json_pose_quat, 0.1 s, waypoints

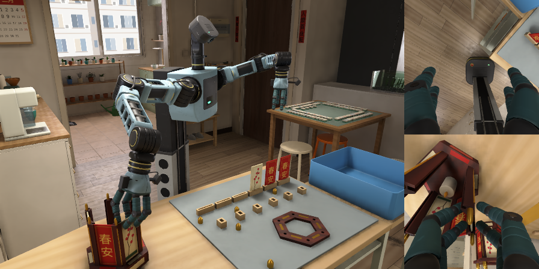R 167 -794 154, -10 -36 -93, 97 -25 -1, 14, tips 18 -15 131, 19 15 131, -19 15 131, -19 -15 131. L 430 129 291, 0 0 -100, 0 -100 0, 112, tips 19 66 131, 19 -66 131, -19 -66 131, -19 66 131. Base. Camera 606 -1351 620, -35 88 -32, 93 37 -1
{"right": {"position": [0.167, -0.794, 0.154], "rotation": [0.114, 0.775, 0.602, -0.152], "gripper": 0.014, "thumb": [0.018, -0.015, 0.131], "index": [0.019, 0.015, 0.131], "middle": [-0.019, 0.015, 0.131], "ring": [-0.019, -0.015, 0.131]}, "left": {"position": [0.430, 0.129, 0.291], "rotation": [0.000, -1.000, 0.000, 0.001], "gripper": 0.112, "thumb": [0.019, 0.066, 0.131], "index": [0.019, -0.066, 0.131], "middle": [-0.019, -0.066, 0.131], "ring": [-0.019, 0.066, 0.131]}, "base": [0.000, 0.000, 0.000]}

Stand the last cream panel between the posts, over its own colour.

{"right": {"position": [0.168, -0.792, 0.184], "rotation": [0.118, 0.776, 0.601, -0.151], "gripper": 0.018, "thumb": [0.018, -0.017, 0.131], "index": [0.019, 0.018, 0.131], "middle": [-0.019, 0.017, 0.131], "ring": [-0.019, -0.018, 0.131]}, "left": {"position": [0.429, 0.129, 0.291], "rotation": [0.000, -1.000, 0.000, 0.000]}}
